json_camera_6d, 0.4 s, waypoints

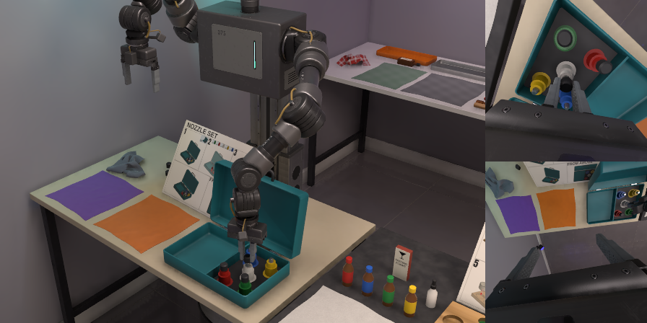R -315 -242 1906, 2 88 47, 81 26 -52, 110. L 15 291 1867, 2 88 47, -93 -16 33, 22. Base. Camera 1230, -2 -88 -47
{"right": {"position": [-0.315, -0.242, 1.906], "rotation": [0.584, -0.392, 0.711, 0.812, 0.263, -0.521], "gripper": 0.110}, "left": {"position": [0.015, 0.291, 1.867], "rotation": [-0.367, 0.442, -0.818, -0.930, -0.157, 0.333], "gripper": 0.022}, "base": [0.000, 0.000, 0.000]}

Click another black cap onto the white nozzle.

{"right": {"position": [-0.315, -0.242, 1.906], "rotation": [0.584, -0.391, 0.712, 0.812, 0.263, -0.521], "gripper": 0.110}, "left": {"position": [0.015, 0.293, 1.868], "rotation": [-0.367, 0.442, -0.819, -0.930, -0.157, 0.333], "gripper": 0.000}, "base": [0.000, 0.000, 0.000]}
